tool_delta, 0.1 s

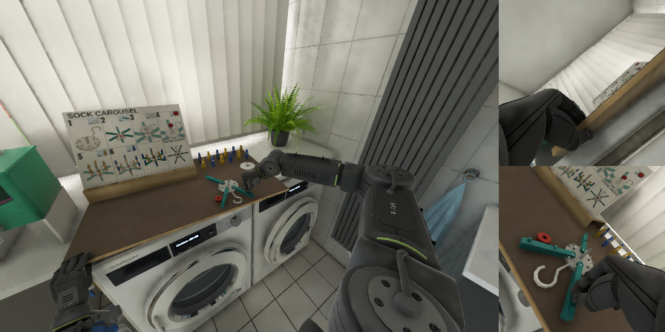R -6 433 558, -7 100 6, -73 -9 68, 0, tips 12 35 104, 20 41 105, 5 42 105, -8 34 52, -18 34 47. L -462 468 281, -45 14 88, 5 99 -13, 6, tips 13 -31 104, 16 -50 105, 4 -50 105, -10 -50 101, -24 -48 92. Base. Head -42 30. Camera 474, 0 50 87, 100 0 0

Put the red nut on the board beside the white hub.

R500500500t501505499i499498500m500499500r500500499l500500500 L500496499500500499494t505468481i500519492m500510495r500503499l501503499 B500500500
